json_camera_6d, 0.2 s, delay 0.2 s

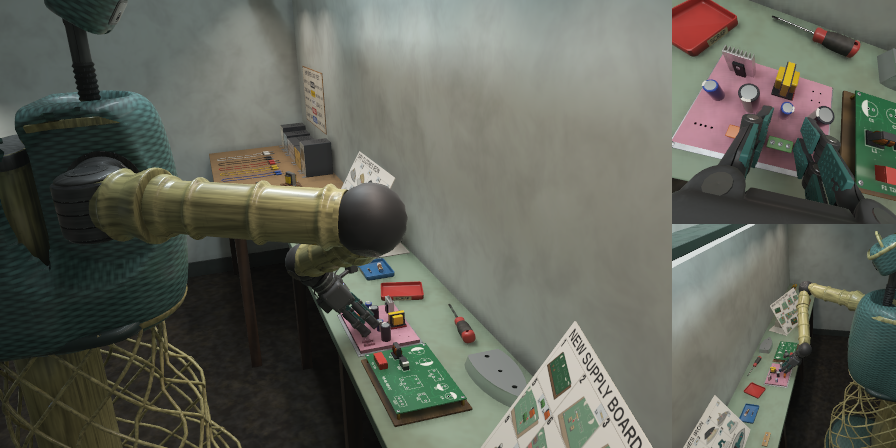R 72 241 1474, 64 66 39, 23 31 -92, 39. Camera 778, -7 -94 -34
{"arm": {"position": [0.072, 0.241, 1.474], "rotation": [0.732, -0.680, -0.048, 0.232, 0.314, -0.921], "gripper": 0.039}}

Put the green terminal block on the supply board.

{"arm": {"position": [0.073, 0.243, 1.474], "rotation": [0.732, -0.680, -0.048, 0.232, 0.314, -0.921], "gripper": 0.039}}
